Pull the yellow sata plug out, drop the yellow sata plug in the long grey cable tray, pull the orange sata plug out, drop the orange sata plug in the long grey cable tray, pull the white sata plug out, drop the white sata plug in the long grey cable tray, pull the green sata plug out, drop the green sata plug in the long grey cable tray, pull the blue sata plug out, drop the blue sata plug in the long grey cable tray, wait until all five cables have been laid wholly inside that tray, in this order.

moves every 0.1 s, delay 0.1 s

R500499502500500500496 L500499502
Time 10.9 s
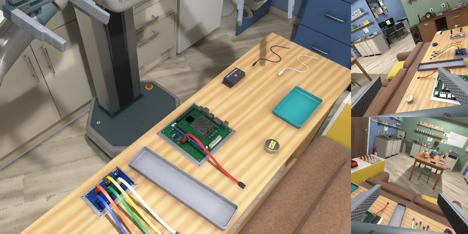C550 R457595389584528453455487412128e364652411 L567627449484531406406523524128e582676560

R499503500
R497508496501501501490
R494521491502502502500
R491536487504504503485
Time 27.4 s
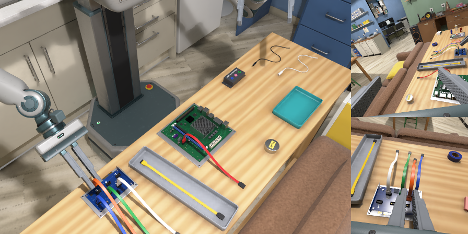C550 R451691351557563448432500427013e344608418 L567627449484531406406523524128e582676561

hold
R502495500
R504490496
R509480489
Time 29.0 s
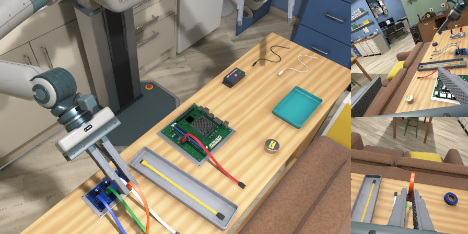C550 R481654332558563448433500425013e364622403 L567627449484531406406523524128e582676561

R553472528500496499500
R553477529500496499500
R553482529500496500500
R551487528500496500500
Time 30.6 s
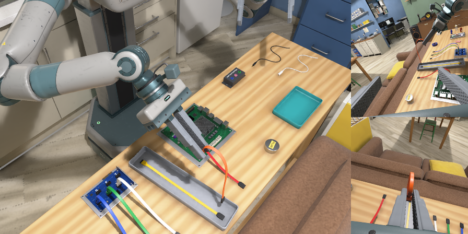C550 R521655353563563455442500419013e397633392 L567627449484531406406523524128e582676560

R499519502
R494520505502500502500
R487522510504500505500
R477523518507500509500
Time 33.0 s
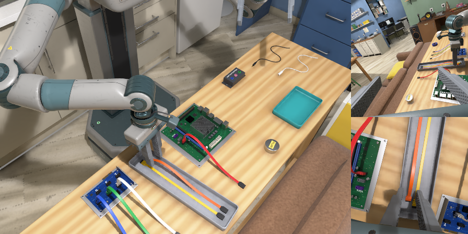C550 R488701378510599493442500419027e397637393 L567627449484531406406523524128e582676561

hold
R500496501499500499500
R498491500497500497500
R495481498494501494500
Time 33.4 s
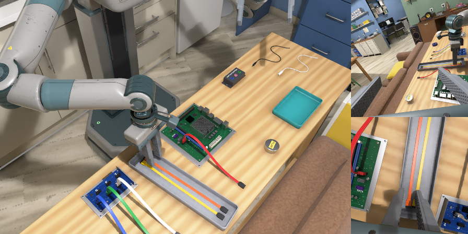C550 R488700378510599493442500419025e397637393 L567627449484531406406523524128e582676561

R489469496491502490500
R482460493488503486500
R475457491486504483500
R469462490485504482500
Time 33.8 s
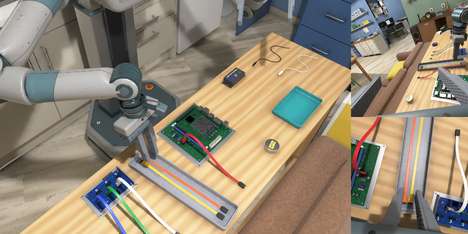C550 R485692376520597483440499420025e389634394 L567627449484531406406523524128e582676561

R464471489484504481500
R462481489484504481500
R460489489483504481500
R459498488483504481500
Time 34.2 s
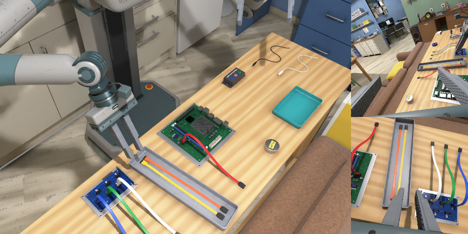C550 R474683371538587467436499423025e367625402 L567627449484531406406523524128e582676561

R456506488483503481500
R460515487485502482500
R467523486488501485500
R483528484492500489500
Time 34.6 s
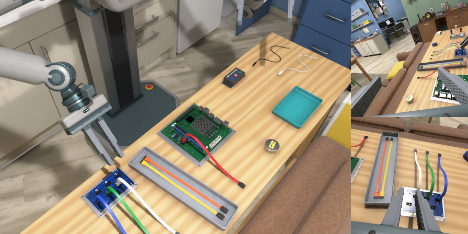C550 R462686366552570451432499427025e349613413 L567627449484531406406523524128e582676561

R499531481495500494500
R512530480
R517526481
R515519485
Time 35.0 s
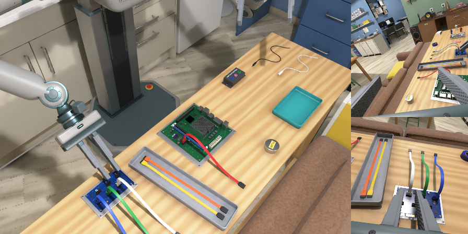C550 R461695360557564448432500427025e348613414 L567627449484531406406523524128e582676561

R511512490
R507506495
hold
hold
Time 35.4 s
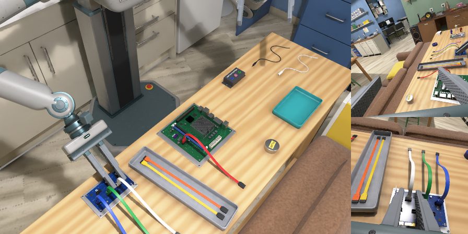C550 R465700357557564447432500427025e352619411 L567627449484531406406523524128e582676561

hold
hold
R500498501500500500475
hold
hold
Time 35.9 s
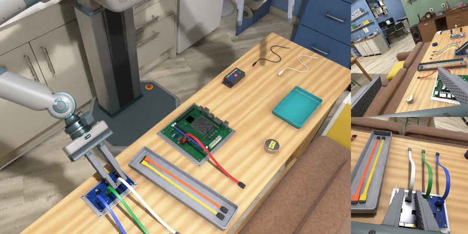C550 R465700357556564447432500427013e352620411 L567627449484531406406523524128e582676561

hold
R500497501
R499492501
R499486501
R499475501
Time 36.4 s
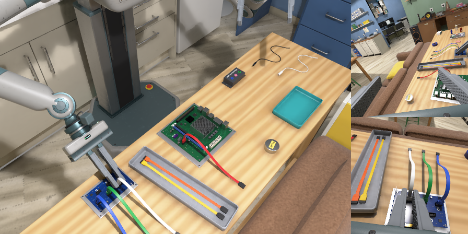C550 R465700356556564448432500427013e352620411 L567627449484531406406523524128e582676561

R499467501
R499471501
hold
R501494501
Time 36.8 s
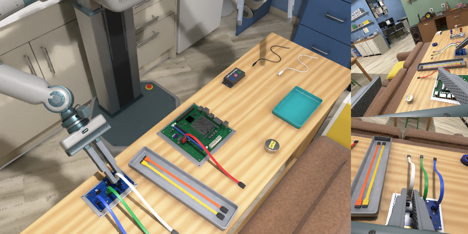C550 R464692357556564447432500427013e350616412 L567627449484531406406524524128e582675561

hold
hold
hold
R503493499
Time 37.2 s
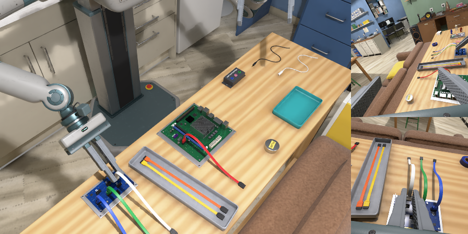C550 R465691356556564447432500427013e350616412 L567627449484531406406523524128e582676561

R507486496
R516473489
R525462484
R534452477
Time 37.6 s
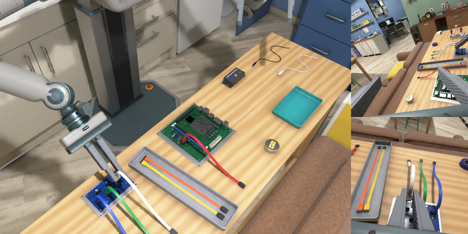C550 R466688355556564447432500427013e351616411 L567627449484531406406523524128e582676561

R541449472
R546450467e540517474
R549453467
R548453472499499499500
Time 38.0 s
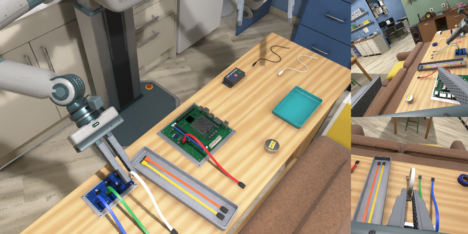C550 R478674347556564448432500427013e359621406 L567627449484531406406523524128e582676561

R546453481
R541452492499498499500
R537453502499497500500
R533457508499496500500
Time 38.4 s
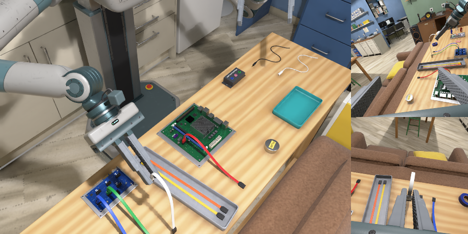C550 R492660340557563448433500426013e372624399 L567627449484531406406523524128e582676561

R531462511500496500500
R529470512500496500500
R527476511500496500500
R526483511500496500500
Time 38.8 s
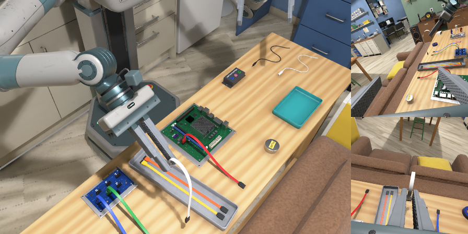C550 R502648342559563450436500423013e381624395 L567627449484531406406523524128e582676561

R525489510499496500500e521500493
R524497510500497500500e519501494
R523503510500497500500
R520509509500497499500
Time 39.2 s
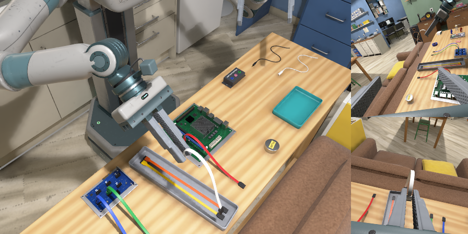C550 R510645345561563453439500421013e388623393 L567627449484531406406523524128e582676561

R517514507
R512518506
R508519504500499500500
R504519503
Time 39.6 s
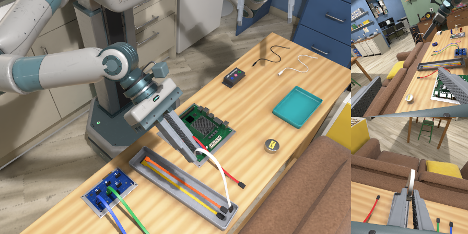C550 R516648347563563454441500419013e392625392 L567627449484531406406523524128e582676561

R502519502
R501519502
R500518502
R499519502
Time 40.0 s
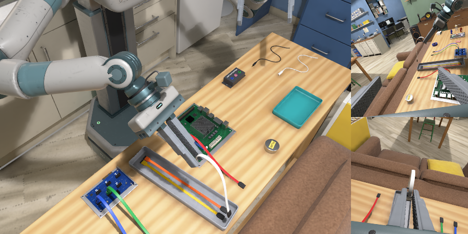C550 R517655347563563455442500419013e392628393 L567627449484531406406523524128e582676561

R497520503500500501500
R491521508502500503500
R483523513505500507500
R471524521509500512500
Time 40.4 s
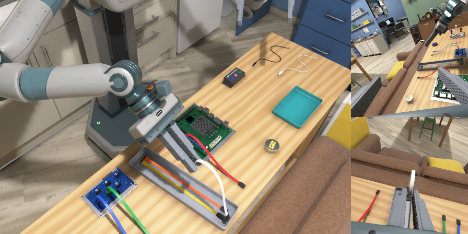C550 R516661348562564455442500419013e391630393 L567627449484531406406523524128e582676561

R461525528512500517500
R455529532515500520500e491490501
R453533533516500521500e495490500
R455538532517500522500
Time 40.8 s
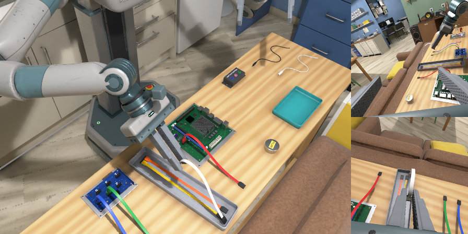C550 R506669354552576462441500419013e388629394 L567627449484531406406523524128e582676561

R458542530517499522500
R463546527516499521500
R468549523515500520500
R472549521514500519500
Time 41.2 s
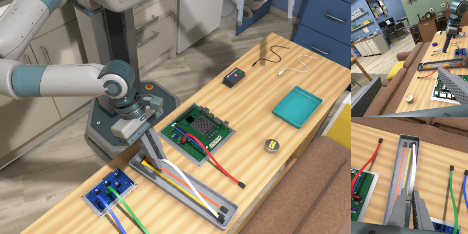C550 R493682363533591477442500419013e387627394 L567627449484531406406523524128e582676561

R475545518513500518500
R481536514510500514500
R486526511507500510500
R492514507504500506500
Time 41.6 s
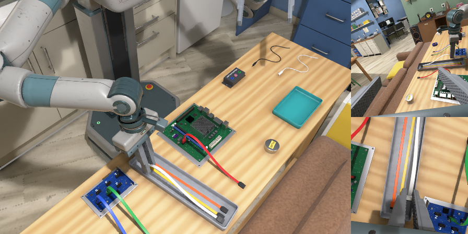C550 R485697368515598490442500419013e391631393 L567627449484531406406523524128e582676560

R496506504
hold
hold
hold
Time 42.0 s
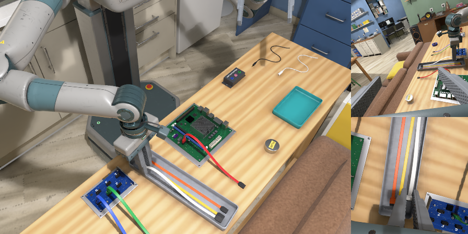C550 R483701369509599493442500419013e393632393 L567627449484531406406523524128e582676560

hold
R500498501499500500514
R500498502499500500512
hold
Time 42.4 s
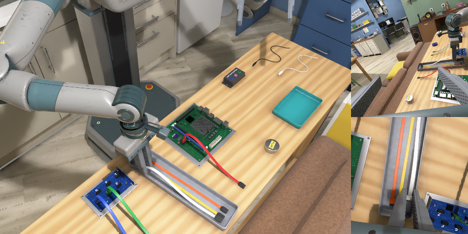C550 R483701369509599493442500419021e393632393 L567627449484531406406523524128e582676560

R500499502500500500500
R500498501
R499493500499501498500
R496485499496501496500
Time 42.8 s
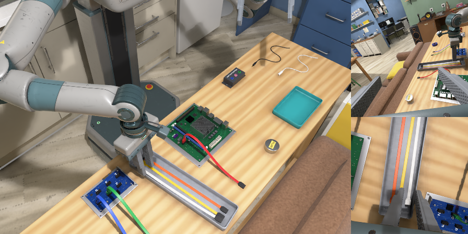C550 R483701370509599493442500419025e393632393 L567627449484531406406523524128e582676561

R491473498492502491500
R485463496489502487500
R478458493486503484500
R471459492485504482500
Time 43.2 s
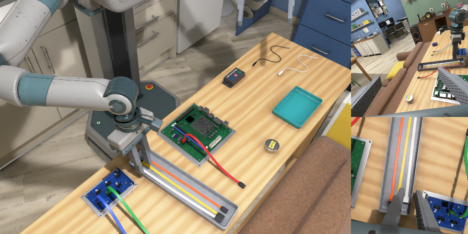C550 R481695369516598487440499420025e386629394 L567627449484531406406523524128e582676560

R466467491484504481500
R463477491484504480500
R461486490483504480500
R459493490483504480500
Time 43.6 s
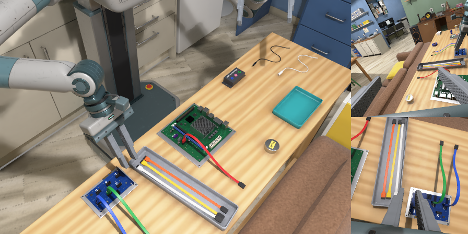C550 R471684365534589470437498423025e365622402 L567627449484531406406523524128e582676561

R457502490483503481500
R457510490484503482500
R463520489487502484500
R475527487490501487500
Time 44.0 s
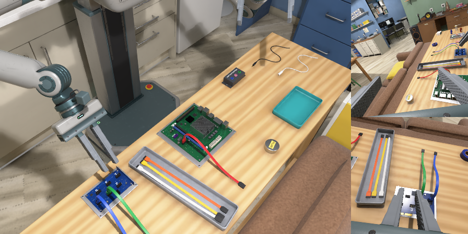C550 R458684361549574454433498426025e347611415 L567627449484531406406523524128e582676561

R492531484494500491500
R507532480496500495500
R516527480
R517522483
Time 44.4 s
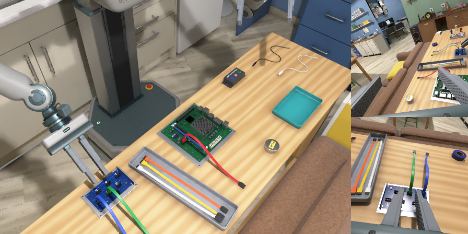C550 R453693355557563447432500427025e344611417 L567627449484531406406523524128e582676561

R513514488
R508508493
R504503496
hold
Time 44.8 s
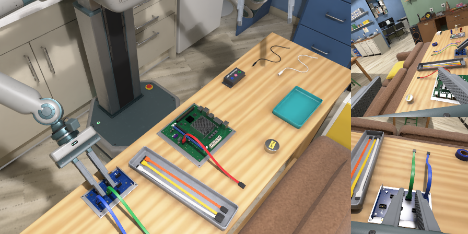C550 R458699350557562447432500427025e349616413 L567627449484531406406523524128e582676561

hold
hold
hold
R500499502500500500475
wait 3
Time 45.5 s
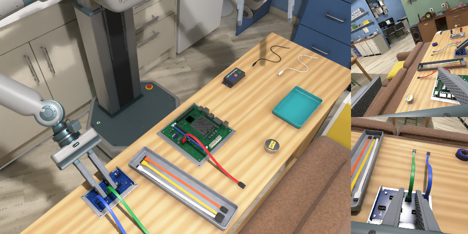C550 R459700350557562447432500427025e350617412 L567627449484531406406523524128e582676561

R500498501
hold
R500497501
R500492501
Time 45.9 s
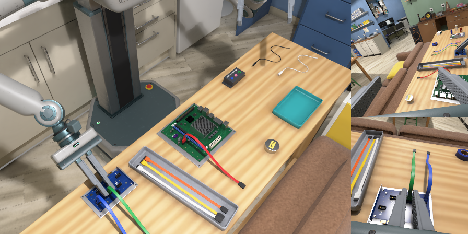C550 R459700350557563447432500427013e350617412 L567627449484531406406523524128e582676561

R500485501
R500474501
R500466502
R500472502
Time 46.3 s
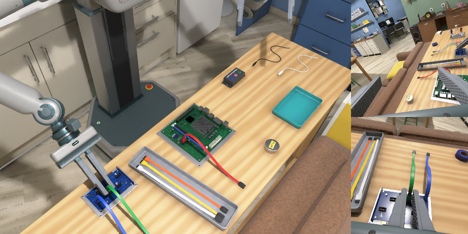C550 R459696350557563447432500427013e349616413 L567627449484531406406523524128e582676561

hold
hold
hold
hold
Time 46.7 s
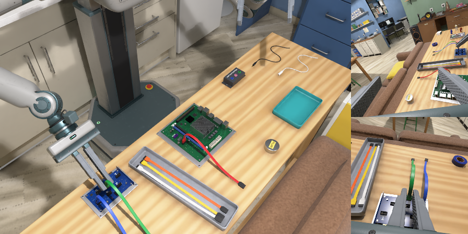C550 R459691350557562447432500427013e348614414 L567627449484531406406523524128e582676561

hold
R503493499
R507486494
R514473486
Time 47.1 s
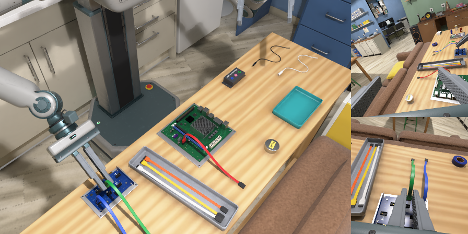C550 R459690350557562447432500427013e347614414 L567627449484531406406523524128e582676561

R521461479
R529452471
R535448465
R541450462e536513473
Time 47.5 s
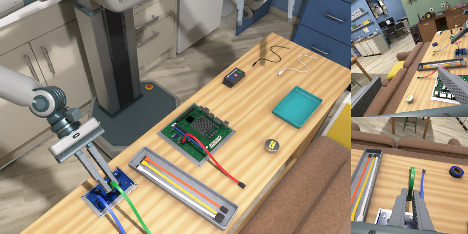C550 R465680343557563447432500427013e350615412 L567627449484531406406523524128e582676561

R544453462
R547453470499499500500
R547453482499498500500
R547452498499497500500
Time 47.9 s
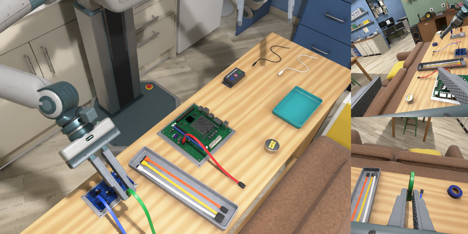C550 R479666332557563447432500426013e361619404 L567627449484531406406523524128e582676561

R545453512499496500500
R544457520500496500500
R542463524500496500500
R541470524500496500500
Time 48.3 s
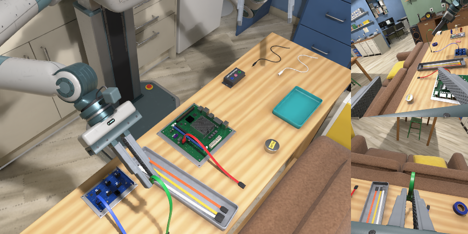C550 R493652334559563449435500424013e372619398 L567627449484531406406523524128e582676561

R539476523500496500500
R537483522500496500500
R535489521500496500500e528500490
R533497521e527501491
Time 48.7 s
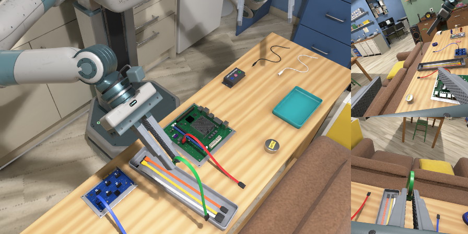C550 R505645341561563452438500421013e382619395 L567627449484531406406523524128e582676561

R532503519500497500500
R529510518500497500500
R524515515
R518518512
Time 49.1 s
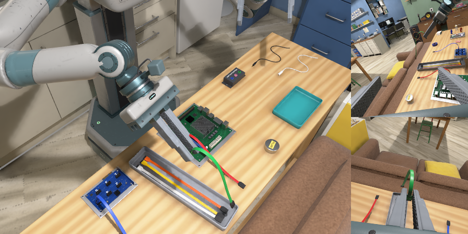C550 R514646347562563454441500419013e389620392 L567627449484531406406523524128e582676561

R511518508499499500500
R506518505
R502519503
R501519502
